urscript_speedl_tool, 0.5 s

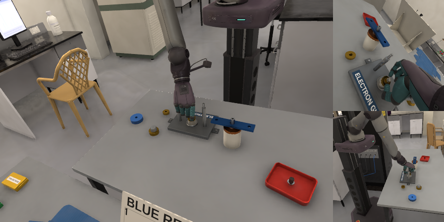R 14 530 654, 0 100 0, 3 0 -100, 14, tips 17 27 106, 17 66 107, 6 45 63, -10 43 56, -22 41 51. Base. Camera 578, -9 60 80, 99 15 0

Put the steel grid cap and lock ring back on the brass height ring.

speedl(in_tool([0.000, 0.001, -0.103, 0.00, 0.00, 0.00]), a=5)
rq_move(193)
set_thumb([-0.002, -0.002, 0.001])
set_index([-0.001, 0.003, 0.000])
set_middle([0.000, -0.002, 0.017])
set_ring([0.000, -0.003, 0.011])
set_little([0.002, -0.003, 0.011])
set_base([0.000, 0.000, 0.000])
